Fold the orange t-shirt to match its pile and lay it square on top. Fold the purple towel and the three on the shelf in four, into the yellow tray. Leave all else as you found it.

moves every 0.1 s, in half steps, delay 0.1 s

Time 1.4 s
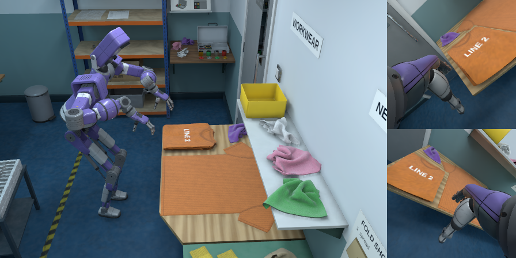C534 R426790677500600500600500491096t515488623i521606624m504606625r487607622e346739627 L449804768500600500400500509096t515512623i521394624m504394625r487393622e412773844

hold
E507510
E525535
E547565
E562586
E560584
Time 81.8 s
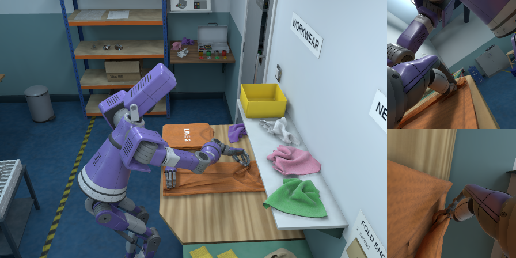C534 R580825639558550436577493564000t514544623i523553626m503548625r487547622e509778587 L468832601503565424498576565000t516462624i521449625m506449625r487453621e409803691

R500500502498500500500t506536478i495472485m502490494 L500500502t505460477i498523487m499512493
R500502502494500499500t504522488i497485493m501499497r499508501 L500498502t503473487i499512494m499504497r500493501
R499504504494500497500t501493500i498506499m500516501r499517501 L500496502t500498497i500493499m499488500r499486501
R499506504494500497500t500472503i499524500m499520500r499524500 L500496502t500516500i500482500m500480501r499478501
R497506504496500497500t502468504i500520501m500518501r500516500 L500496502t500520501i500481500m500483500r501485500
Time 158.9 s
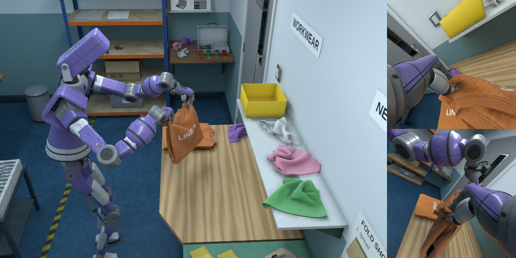C534 R466745631509594533524465591001t515534625i522550626m509551626r487549622e408738547 L496745675513599505409514461002t519466625i522448626m504450626r487453621e411737698

B504517486
B503515488
B502512491
B502509493
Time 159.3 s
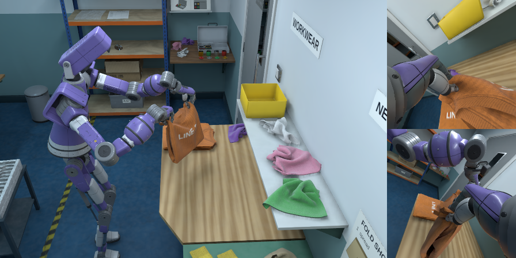C534 R466745633510594533527465590001t515534625i522550626m509551626r487549623e405738552 L498745676513599505407514465002t519466625i522448626m504450626r487453621e414737702

B501506495
hold
B500501499
B500503497
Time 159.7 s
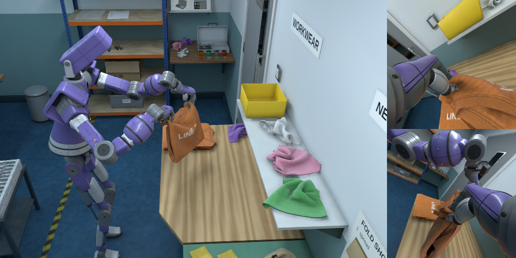C534 R466745634511594533528466589001t515534625i522550626m509551626r487549623e403738554 L498745677513599505407514466002t519466625i522448626m504450626r487453621e415737704

B498506494
B497510492
B496513489
B496515486
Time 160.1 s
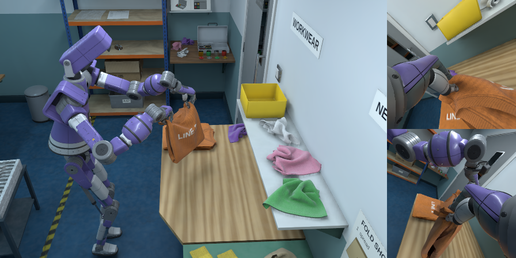C534 R464745635511594533530465589001t515534625i522550626m509551626r487549623e401738555 L497745676513599505406514468002t519466625i522448626m504451626r487453621e415737705

B495518483
B495521481
B494524479
B493527476
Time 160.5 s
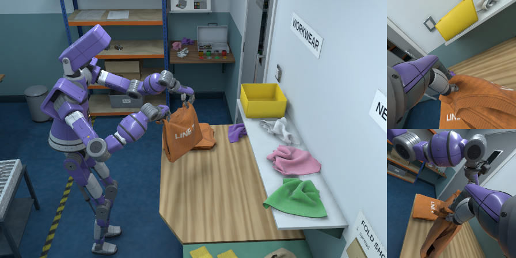C534 R460745636513594532534465587001t515534625i522550626m509551626r487549623e394738560 L496745676514599504405514472002t519466625i522448626m504451626r487453621e414737709

B492529474
B492530472
B491532470
Rr501498499 B491535468
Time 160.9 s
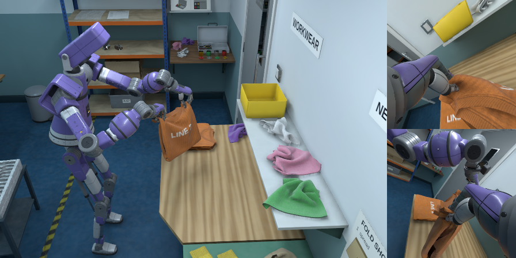C534 R454745639516594531541465584001t515534625i522550626m509551626r487549623e383738568 L493745676514599503403514480002t519466625i522448626m504451626r487453621e414737715

B491536467
B491537466
B490538465
B490540464
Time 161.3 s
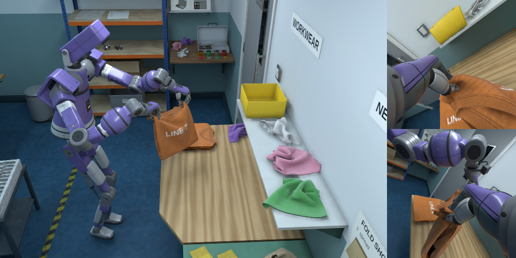C534 R447745644519594529549465580001t514534625i522550626m509551626r487549622e369738580 L489745677514599501402514489002t520466625i522448626m504451626r487453621e415737723

B489541464
B489542463
B489542462
B490543461
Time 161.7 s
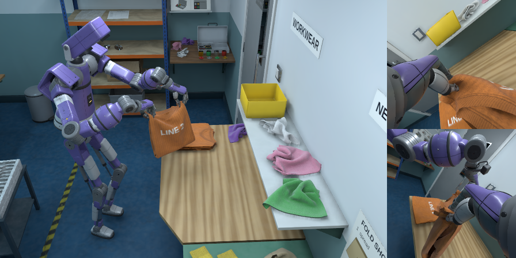C534 R440745650522594527557465574001t514534625i522550626m509551626r487549622e356738594 L485745678514599500401514500001t520466625i522448626m504451626r487453621e416737732

B490541462
B490541463
B489541463
B490540464
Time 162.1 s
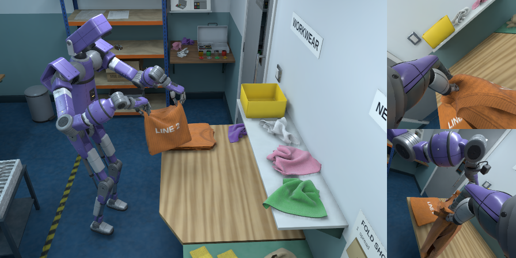C534 R434745656524594525564465568001t514534625i522550626m509551626r487549622e343738610 L482745679514599499401514510001t520466625i522448626m504451626r487453621e419737741

B490539464
B490537466
B491536467
B491534469
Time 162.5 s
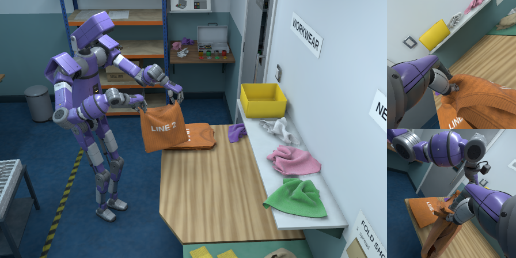C534 R428745663527594522572465560001t514534625i522550626m509551626r487549623e333738627 L478745682514599497403514521001t521466625i522448626m504451625r487453621e422737749

B492532471
B492530473
B493528475
B493525477
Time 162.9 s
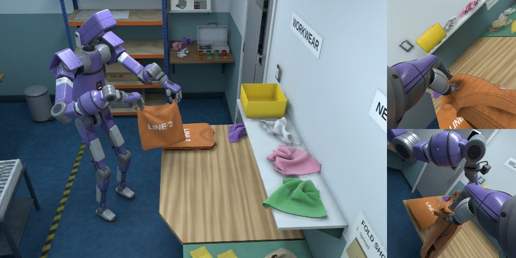C534 R424745669528594520576465555001t514534625i522550626m509551626r487549623e327738641 L476745683514599496405514528001t521466625i522448626m504452625r487453621e425737755

B494523479
B494520482
B495517484
B496514487
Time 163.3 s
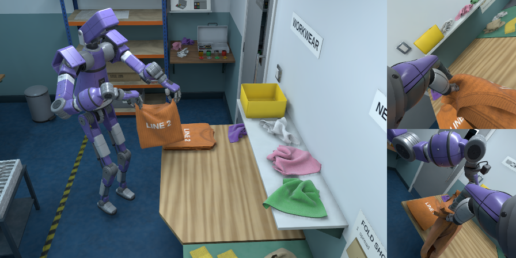C534 R421745674530594518580465550001t514534625i522550626m509551626r487549623e323738652 L474745685513599495407514534001t521466625i522448626m504452625r487453621e428737759

B497511490
B498508493
B499505495
hold
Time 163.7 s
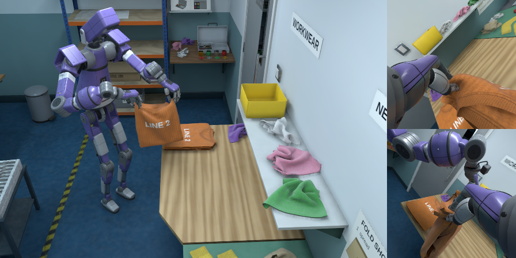C534 R420745676530594517581465548001t514534625i522550626m509551626r487549623e321738657 L473745685513599494408514537001t521466625i522448626m504452625r487453621e429737762

B499502498
B498505495
B496509491
B495513487
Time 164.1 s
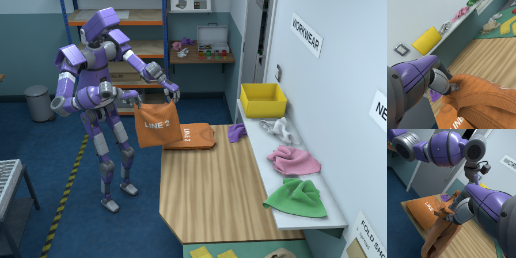C534 R420745676530594517581465547001t514534625i522550626m509551626r487549623e320738659 L472745685513599495408514537001t521466625i522448626m504452625r487453621e430737762

B494516484
B493519480
B492522477
B491525474
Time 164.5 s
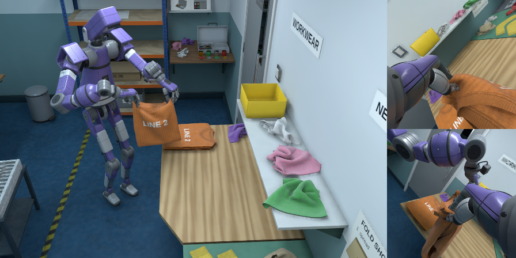C534 R417745680531594515584465542001t514534625i522550626m509551626r487549623e317738666 L470745686513599494411514542001t521466625i522448626m504452625r487453621e431737765

B490528472
B490530469
B489533467
B488535464
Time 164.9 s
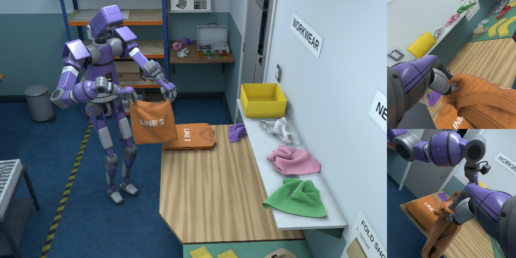C534 R413745686532594513587465535001t514534625i522550626m509551626r487549623e312738680 L466745688512599493414514550001t521465625i522448626m504452625r487453621e434737769

B487537462
B487538461
B486540459
B486540459
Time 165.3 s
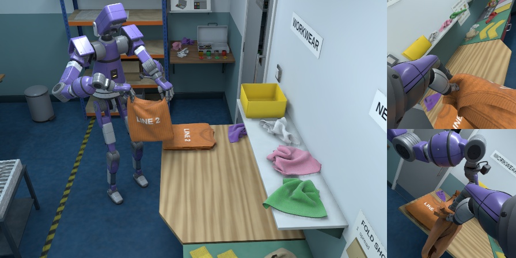C534 R408745694534594509590465525001t513534625i522550625m509551626r487549623e308738700 L462745690511599491420514559001t522465625i522448626m504452625r487453621e439737775

B486541458
Rr501493496 B486541458
B486541458
B486541459
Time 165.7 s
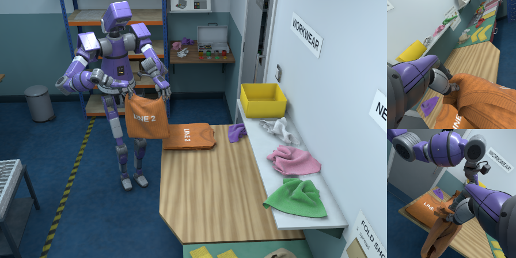C534 R404745704534594505593465514001t513534625i522550626m509551626r487547622e305738722 L457745694510599490428514568000t522465625i522447626m504452625r487453621e444737780

B486541458
B487539460
B487538460
B487537463
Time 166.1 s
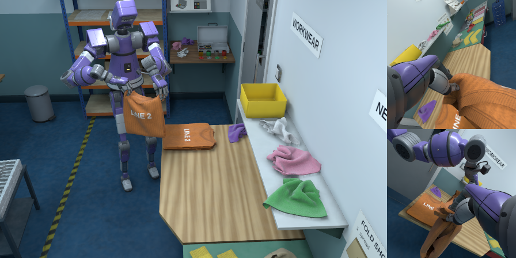C534 R402745713535594501594465504001t513534625i522550626m509551626r487546621e305738743 L453745697509599489436514575000t522465625i522447626m504453625r487453621e450737785

B488535465
B489533467
B489530468
B490527471
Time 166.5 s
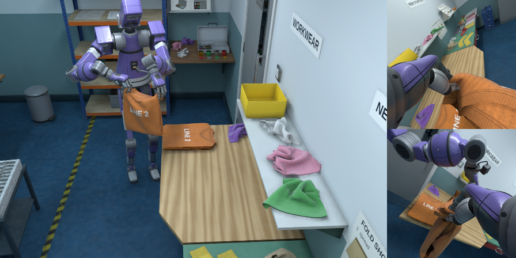C534 R401745722535594498594465495001t513534625i522550625m509551626r487546621e308738762 L450745701508599488444514582000t523465625i522447626m504453625r487453621e456737788

B491524475
B492522478
B493519481
B495515484
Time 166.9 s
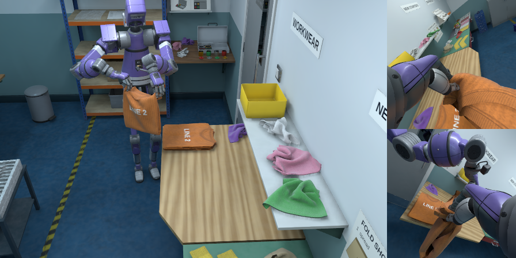C534 R400745729534594495593465487001t513534625i522550625m509551626r487546621e311738776 L447745704507599488450514586000t523465625i522447626m504453625r487453621e461737791

B496512487
B497508491
B498505495
hold
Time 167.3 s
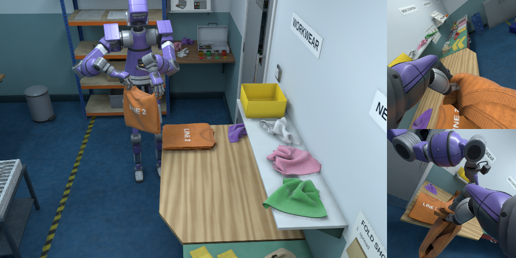C534 R400745732534594494592465484001t513534625i522550625m509551626r487546621e313738783 L446745705506599487454514588000t523465625i522447626m504453625r487453621e463737791

B499503498
B499506494
B499511490
B499515487
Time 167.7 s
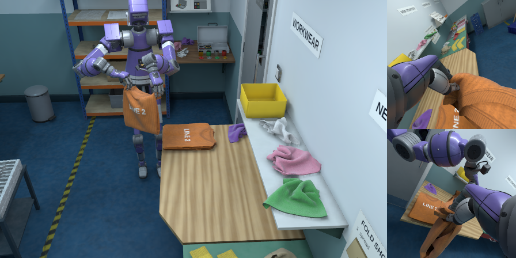C534 R400745732534594493592465482001t513534625i522550625m509551626r487546621e313738784 L446745705506599487455514588000t523465625i522447626m504453625r487453621e464737792

B498518483
B498521480
B497524477
B497528474
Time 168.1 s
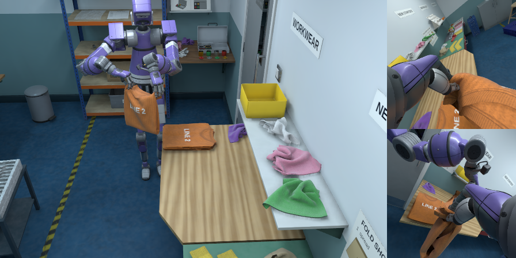C534 R402745735534594491591465478001t513534625i522550625m509551626r487546621e317738791 L446745706506599487460514590000t523465625i522447626m504453625r487453621e468737791

B497530471
B498533469
B497535467
B497537465
